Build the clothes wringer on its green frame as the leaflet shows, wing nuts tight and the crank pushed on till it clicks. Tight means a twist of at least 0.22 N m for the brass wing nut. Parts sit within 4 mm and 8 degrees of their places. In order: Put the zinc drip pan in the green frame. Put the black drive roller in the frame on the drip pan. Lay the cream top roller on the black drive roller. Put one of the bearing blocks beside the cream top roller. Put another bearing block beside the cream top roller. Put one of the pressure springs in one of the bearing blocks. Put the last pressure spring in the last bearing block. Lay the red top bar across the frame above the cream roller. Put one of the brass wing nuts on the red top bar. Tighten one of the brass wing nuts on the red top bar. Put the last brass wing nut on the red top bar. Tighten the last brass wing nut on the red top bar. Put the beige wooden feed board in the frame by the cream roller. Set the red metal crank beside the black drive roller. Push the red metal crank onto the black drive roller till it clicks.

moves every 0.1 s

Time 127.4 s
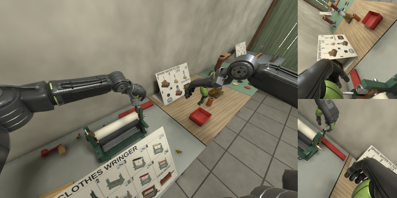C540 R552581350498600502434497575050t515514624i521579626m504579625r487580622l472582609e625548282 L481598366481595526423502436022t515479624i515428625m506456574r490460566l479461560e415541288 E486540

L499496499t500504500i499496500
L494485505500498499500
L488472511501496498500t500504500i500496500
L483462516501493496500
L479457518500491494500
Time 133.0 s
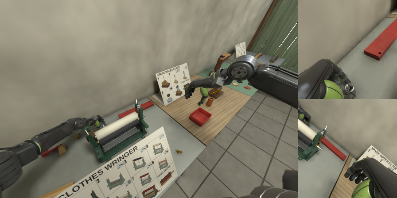C540 R552581351498600502434497575050t515514624i521579626m504579625r487580622l472582609e625549282 L414660365535594507517501402008t515470624i516437625m507456572r490460564l479461558e395583269 E486540

Lt501486496i502513496m500500497r500500497l501499497
Lm500500497r500500497l501500497
Lm500500497r500500497l500500498
Lm500500497r500500497l500500498
hold
L500496499m500500497r500499497l500499498
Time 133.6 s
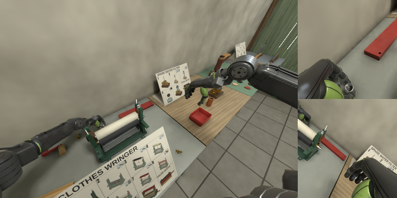C540 R552581350498600502434497575050t515514624i521579626m504579625r487580622l472582609e625549282 L414660365535594507517501402008t515469624i516437625m507456567r490460559l479460554e395583269 E486540

L500487498
L500476498500501500500m500500497l500499498
L500463496500505500500r499499498e487480497
L501455493500509500500e485477494
L502449489500512500500t502487497m500499499l500499499
